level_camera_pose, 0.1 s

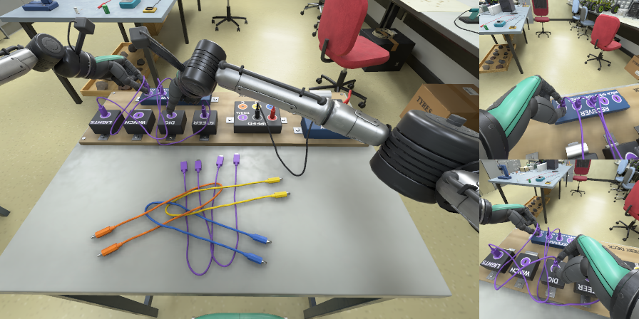R -168 322 438, -56 83 4, 9 1 100, 2, tips 14 35 124, 16 58 127, 7 45 62, -10 43 56, -22 42 51. L -273 342 555, 61 79 5, 9 -1 -100, 2, tips 15 -35 124, 16 -58 126, 7 -45 62, -10 -43 56, -22 -42 51. Base. Head 0 40. Camera 398, 0 77 64, 100 0 0
R458580359444583504509501600002t500500500i500500500m500500500r500500500l500500500 L432586389561579505509499400002t500500500i500500500m500500500r500500500l500500500 B500500500 E500500

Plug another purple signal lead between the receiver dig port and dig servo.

R458581360444583504509501600000t502508498i502489497m500500501r500499500l501500500 L431587388560579510515502401000t502482494i503518492 E501500
